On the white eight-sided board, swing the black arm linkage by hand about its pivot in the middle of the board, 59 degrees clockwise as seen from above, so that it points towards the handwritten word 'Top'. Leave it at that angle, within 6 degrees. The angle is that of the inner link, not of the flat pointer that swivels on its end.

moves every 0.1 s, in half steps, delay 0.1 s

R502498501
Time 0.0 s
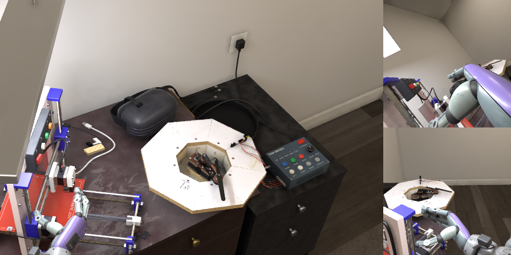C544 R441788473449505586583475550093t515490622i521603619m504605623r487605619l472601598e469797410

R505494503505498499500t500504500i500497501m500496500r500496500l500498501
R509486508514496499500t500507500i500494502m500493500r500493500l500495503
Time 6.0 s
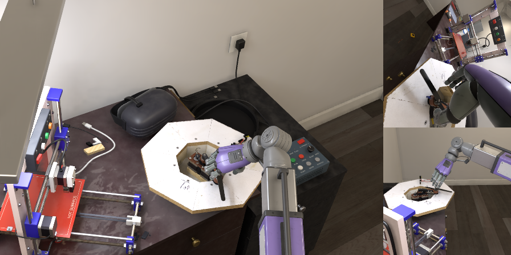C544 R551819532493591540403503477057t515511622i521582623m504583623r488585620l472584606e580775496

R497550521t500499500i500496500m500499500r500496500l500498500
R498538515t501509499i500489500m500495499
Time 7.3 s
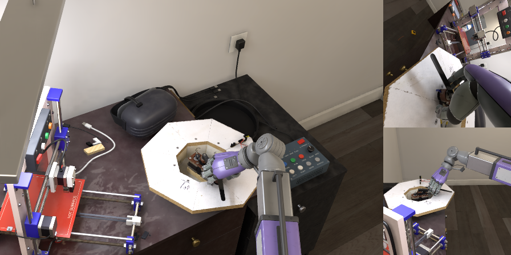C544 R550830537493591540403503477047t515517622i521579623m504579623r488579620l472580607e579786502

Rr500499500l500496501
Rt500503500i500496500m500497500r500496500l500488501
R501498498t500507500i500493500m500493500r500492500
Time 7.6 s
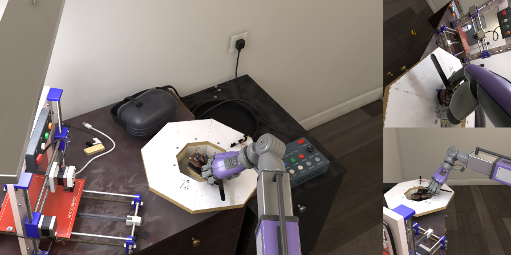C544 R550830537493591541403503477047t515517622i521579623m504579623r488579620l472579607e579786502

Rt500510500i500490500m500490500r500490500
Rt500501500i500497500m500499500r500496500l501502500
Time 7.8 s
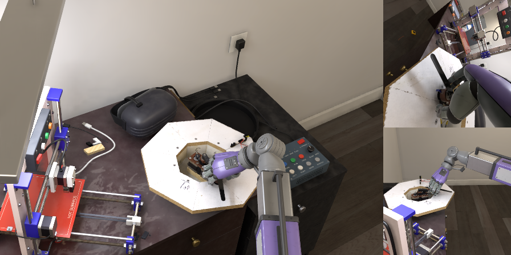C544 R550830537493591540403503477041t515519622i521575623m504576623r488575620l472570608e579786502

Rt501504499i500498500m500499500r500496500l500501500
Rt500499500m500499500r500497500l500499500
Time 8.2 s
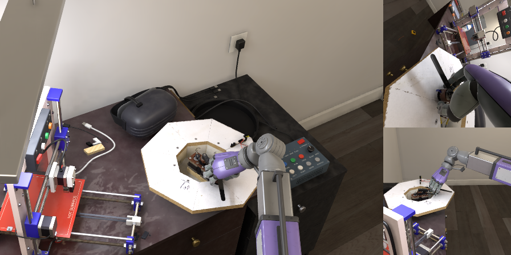C544 R550830537493591541403503477032t515524621i521570623m504571623r488568620l472570608e579786502

Rt500504500i500496500m500496500
Rt500502500i500499500m500499500
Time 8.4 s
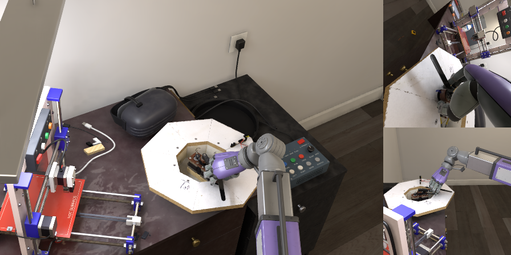C544 R550830537493591540403503477028t515526622i521568623m504569623r488567620l472569608e579786502

Rt500506499i500497500m500499500r500496500l500496500
Rt501510497i500495499m500498499
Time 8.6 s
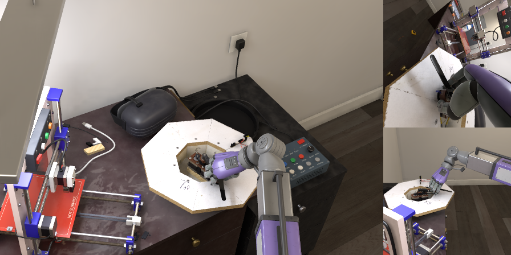C544 R550830537493591540403503477025t515527622i521567623m504567623r488567620l472569608e579786502

R497498498499502502500t501509497
R491498495t501510497i500494499m500496499r500496499
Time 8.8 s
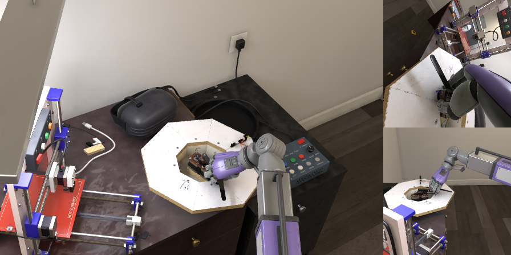C544 R550830537493591540403503477024t515528622i521566623m504567623r488565620l472566608e579786502

R482498491501502503500t500509498l500498500
R471498490500504504500t500510498r500496499
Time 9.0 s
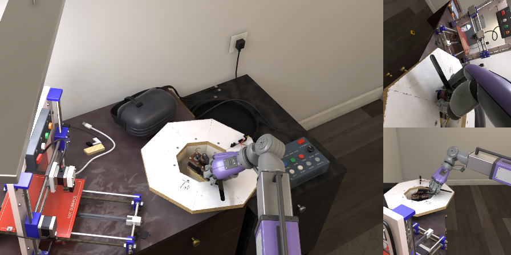C544 R549830536493591540403502477023t516529621i521566623m504567622r487565620l472565608e579786501

R464498490500504504500
R463498492500504504500t498508498r500499500
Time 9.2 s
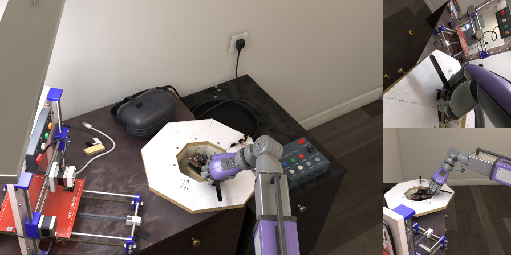C544 R546830535492591540402501479022t517529622i521566623m504566623r487563620l472563608e577786500

R465500495499504506500t496505498i500495499m500498499r500499500
R463500499499504506500t496503499i500496499
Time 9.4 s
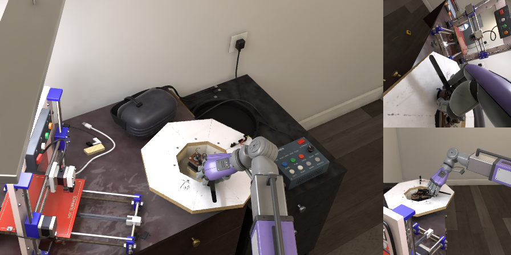C544 R542830534491591540402499480022t518530622i521566623m504567623r487561619l472563608e574786498

R463500503500504504500t495502499i500497499
R464500506500504504500
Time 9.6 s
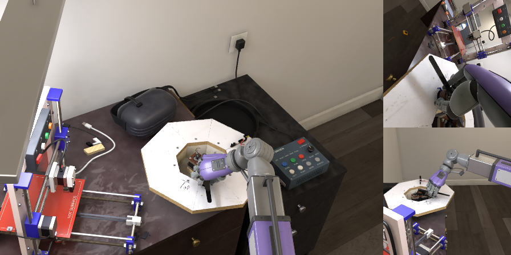C544 R538830534490591540402497482021t518530621i521566623m504567623r487561619l472563608e571787498

R464500509500502504500t495504499i500496499
R465498512500502507500t497508498i500495499r500499500
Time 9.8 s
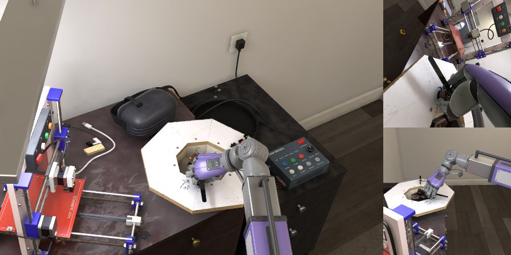C544 R535830535490591540401496484023t517528621i521566623m503567622r487561619l472563608e569787498

R469498512500504504500t497510497i499494499m501497499
R477500512501504503500t497510497m501496499
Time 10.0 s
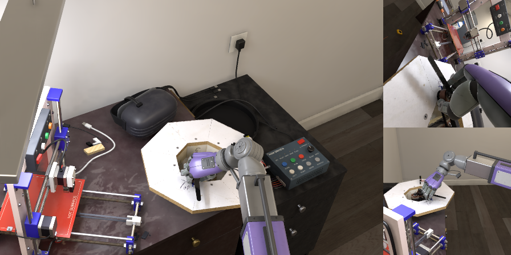C544 R531830536488591539401494485023t516529621i521566623m503567623r487561619l472563608e566788499

R482500510
R488500509t496508498i500493499
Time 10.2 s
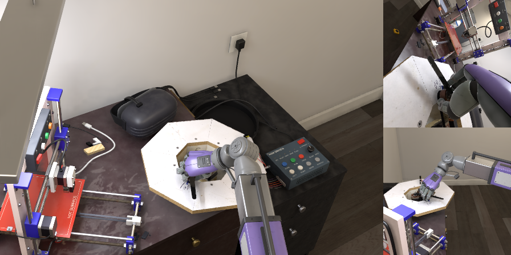C544 R528830537488591540401493487022t517530621i521566623m504567623r487560620l472563608e564788500

R492500505500500500500t495507498
Rt494506499i500493499
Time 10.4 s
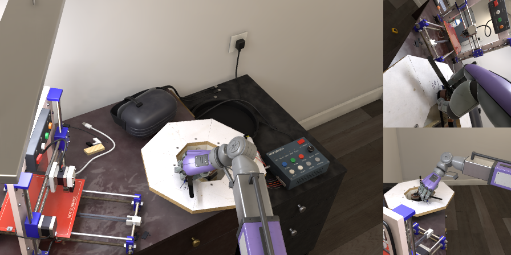C544 R526830538488591540401493487022t518530621i521567623m504567623r487560620l472563608e563788500

Rt494505499i500494499
Rt495504499i500496499m500497499
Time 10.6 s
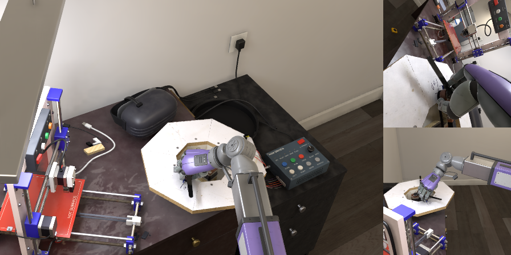C544 R526830538489591540401493487022t517529622i521566623m504567623r487560620l472563608e562788501

Rt497504499i500497499m500498499
R500498500t499502500i500498500m500499500
R501494498t501500500i500499500m501500500
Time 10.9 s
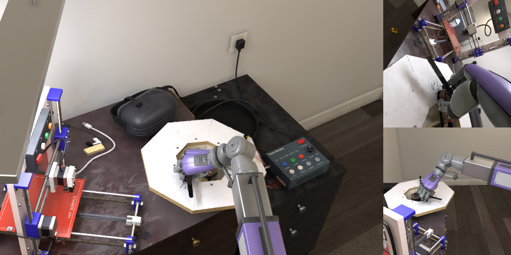C544 R526830538488591540401493487023t515529622i521566623m504567623r487560620l472563608e562788501

R502490497i500501500r500501500l500501500
R504484493t500500499m500501500r500502500
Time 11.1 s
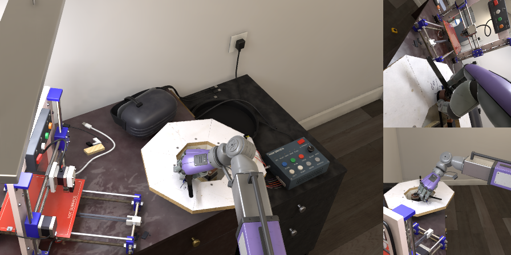C544 R526830538488591540401493487025t516528622i521567623m504568623r487560619l472563608e562788500

R506470487t500499500i500501500l500502500
R507456481i500502500m500502500r500502500l500502500
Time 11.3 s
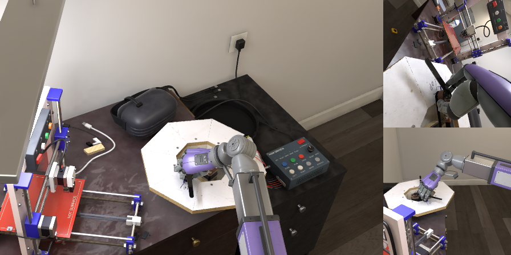C544 R526828537488591540401493487025t516528622i521567623m504568623r487562620l472564608e562787500

R513444478t499495500i500506500m500505500r500507500l500508500
R520432475t499492500i500509500m500508500r500512500l500511500
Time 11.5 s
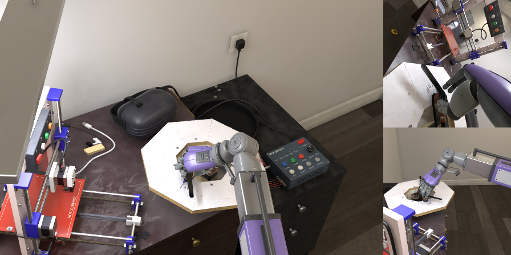C544 R527823535488591540401493487027t516527622i521569623m504569623r487563620l472565608e563783498

R529426475t499489500i500510500m500510500r500516500l500512499
R537426478t500488500i500510500m500511500l500512498
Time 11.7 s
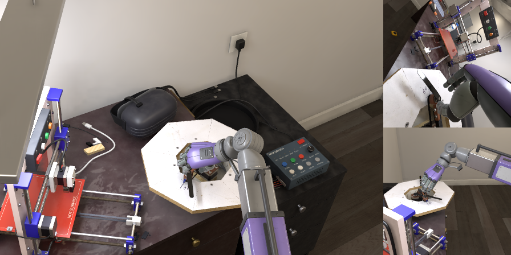C544 R529815532488591540401493487038t515522622i521575623m504575623r487571620l472573608e565777496

R537438485t500489500i500510500m500510500r500513500l500512497
R532452489
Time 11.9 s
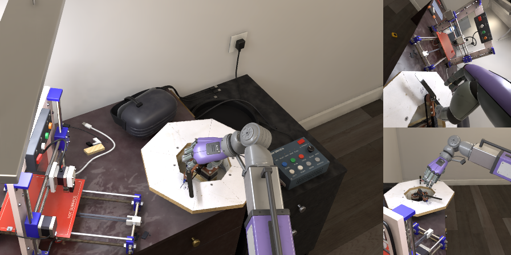C544 R533808530488591540401493487052t515514622i521581623m504582623r487579620l472581607e568771494

R522472495
hold
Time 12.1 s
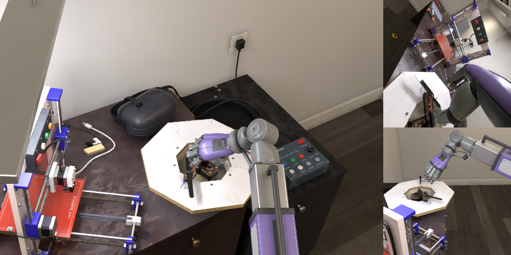C544 R537803529488591540401493487061t515510622i521586623m504586623r487586620l472586605e571767493

hold
hold
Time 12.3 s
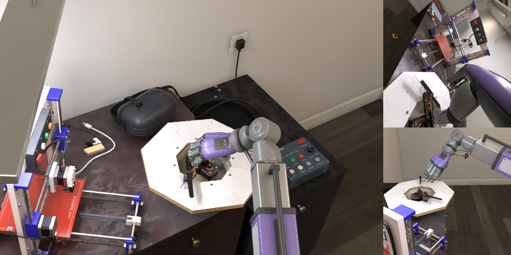C544 R537803529488591540401493487062t515509622i521586623m504586623r487586620l472587605e572765493

hold
hold
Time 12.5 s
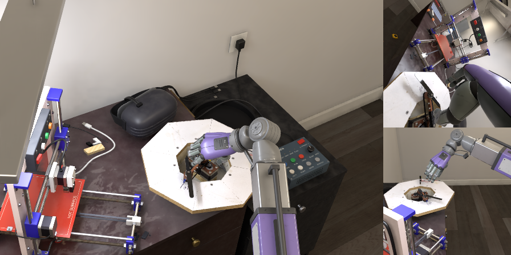C544 R537803529488591540401493487062t515509622i521586623m504586623r487586620l472587605e572765493

hold
hold
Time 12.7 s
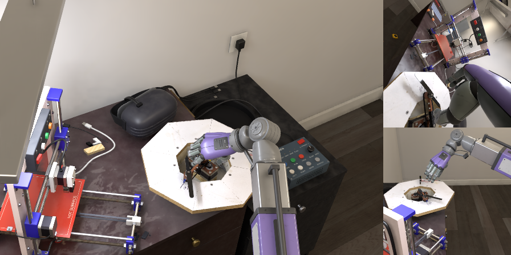C544 R537803529488591540401493487062t515509622i521586623m504586623r487586620l472587605e572765493

hold
hold
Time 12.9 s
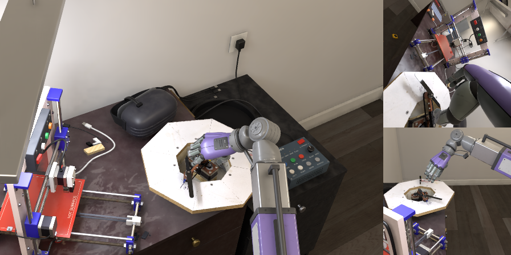C544 R537803529488591540401493487062t515509622i521586623m504586623r487586620l472587605e572765493

done
